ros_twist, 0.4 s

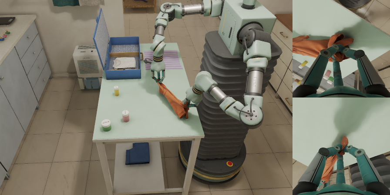R 483 6 948, -3 5 -100, -91 -43 0, 0, tips 0 -4 147, 2 9 146, -11 2 149. L 331 227 931, 18 -26 -95, -79 53 -29, 5, tips 0 5 147, 8 2 148, 5 -17 145. Base. Camera 617 1196 1855, -4 -75 -66, -100 5 -1

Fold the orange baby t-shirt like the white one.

right_twist: {linear: {x: 0.002, y: -0.005, z: 0.021}, angular: {x: 0.00, y: 0.00, z: 0.00}}
right_gripper: {position: 0.049}
right_thumb: {thumb_x: 0.000, thumb_y: 0.000, thumb_z: 0.000}
right_index: {index_x: 0.000, index_y: 0.000, index_z: 0.000}
right_middle: {middle_x: 0.000, middle_y: 0.000, middle_z: 0.000}
left_twist: {linear: {x: 0.000, y: 0.000, z: 0.013}, angular: {x: -0.39, y: -0.27, z: -0.01}}
left_gripper: {position: 0.051}
left_thumb: {thumb_x: 0.000, thumb_y: 0.000, thumb_z: 0.000}
left_index: {index_x: 0.000, index_y: 0.000, index_z: 0.000}
left_middle: {middle_x: 0.000, middle_y: 0.000, middle_z: 0.000}
cmd_vel: {linear: {x: 0.000, y: 0.000}, angular: {z: 0.000}}
